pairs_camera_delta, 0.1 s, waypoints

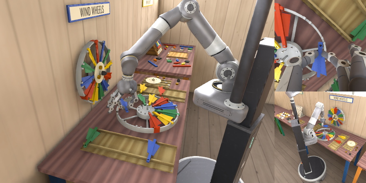R -67 87 1124, -9 89 45, -95 5 -30, 7, tips 0 -17 175, 30 97 176, 0 13 177, -30 95 176. Base. Camera 1520, 2 -89 -46

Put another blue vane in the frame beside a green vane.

position x=+29 y=-31 z=+61 rotation rx=+0.9 ry=-9.5 rz=-5.2 grip=-7 thumb thumb_x=+0 thumb_y=+20 thumb_z=-9 index index_x=+0 index_y=+0 index_z=+0 middle middle_x=+0 middle_y=-31 middle_z=-16 ring ring_x=+0 ring_y=+0 ring_z=+0 | base forward=-1 left=+0 turn_left=+0.0
